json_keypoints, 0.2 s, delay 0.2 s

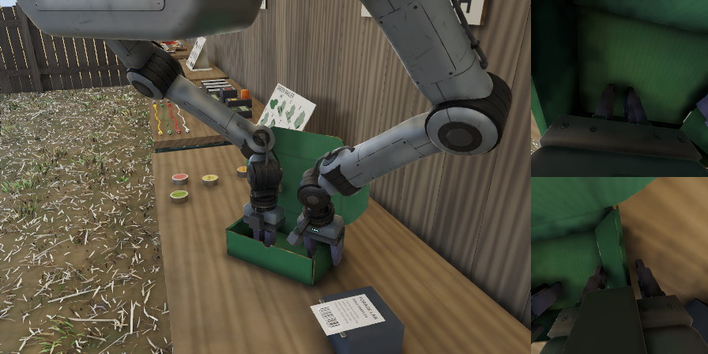R 336 -156 39, 28 -3 -96, -9 -100 0, 57. L 327 3 15, 0 0 -100, -9 -100 0, 22. Base. Camera -461 -436 611, 80 44 -40, 48 -88 -2
{"right": {"points": [301.8, -153.3, 154.1, 338.9, -118.2, 38.9, 332.3, -194.5, 39.0]}, "left": {"points": [326.9, 2.6, 134.8, 324.8, -18.2, 14.8, 328.5, 23.3, 14.8]}, "base": [0.0, 0.0, 0.000]}

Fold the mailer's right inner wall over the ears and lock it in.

{"right": {"points": [294.1, -161.9, 148.7, 335.6, -155.6, 35.8, 333.8, -176.0, 35.9]}, "left": {"points": [326.6, 2.8, 125.8, 324.7, -18.1, 5.8, 328.4, 23.4, 5.8]}}
